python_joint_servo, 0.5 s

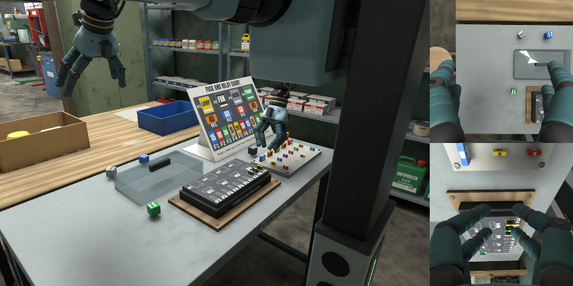R joints 41 77 -94 131 -122 42 57, 241 -185 113, -2 38 -92, -100 -1 2, 27, tips 19 -21 131, 19 22 131, -19 21 131, -19 -21 131. L joints 113 86 -110 136 -108 74 -37, 436 294 368, 45 0 -89, 0 -100 0, 112, tips 19 66 131, 19 -66 131, -19 -66 131, -19 66 131. Torso joints 861. Base. Camera -220 600 491, 62 -69 -38, -74 -67 0
right.servo_j([0.709, 1.351, -1.638, 2.288, -2.128, 0.731, 0.996])
right.gripper.move(0.027)
right.move_thumb(0.019, -0.021, 0.131)
right.move_index(0.019, 0.022, 0.131)
right.move_middle(-0.019, 0.021, 0.131)
right.move_ring(-0.019, -0.021, 0.131)
left.servo_j([1.967, 1.501, -1.914, 2.373, -1.882, 1.287, -0.654])
left.gripper.move(0.112)
left.move_thumb(0.019, 0.066, 0.131)
left.move_index(0.019, -0.066, 0.131)
left.move_middle(-0.019, -0.066, 0.131)
left.move_ring(-0.019, 0.066, 0.131)
torso.move(0.861)
base.move(0.000, 0.000, 0.000)

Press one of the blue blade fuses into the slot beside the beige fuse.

right.servo_j([0.654, 1.473, -1.665, 2.105, -1.878, 0.534, 0.593])
right.move_middle(-0.019, 0.021, 0.130)
left.servo_j([1.966, 1.499, -1.914, 2.370, -1.882, 1.287, -0.654])
